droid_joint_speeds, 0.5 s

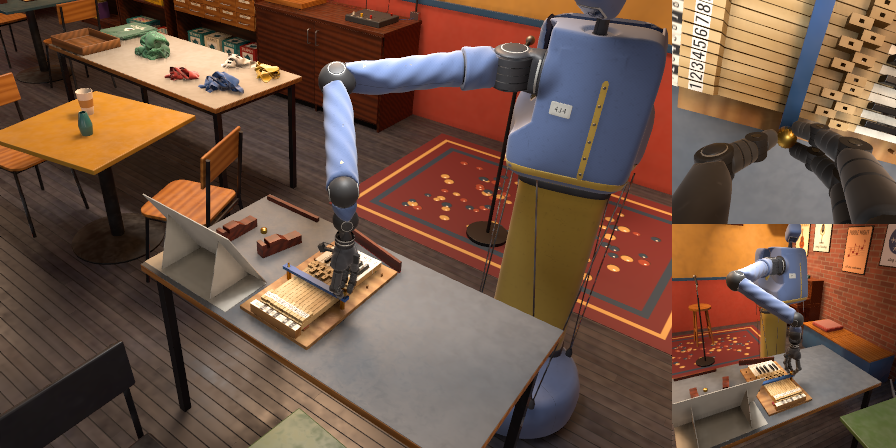R joints 85 62 -112 96 -64 -6 -57, 689 -524 98, 0 0 -100, -100 0 0, 15, tips 0 -19 176, 15 19 178, -15 18 177. Torso joints 862. Base. Camera 1999 87 1293, -75 -37 -55, -45 89 2

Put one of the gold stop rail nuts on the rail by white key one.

[-0.11, 0.03, 0.16, 0.00, -0.07, -0.03, 1.76, 1.00, 0.000, 0.000, 0.000, 0.000, 0.000, 0.000, 0.000, 0.000, 0.000, -0.004, 0.000, 0.000, 0.000]
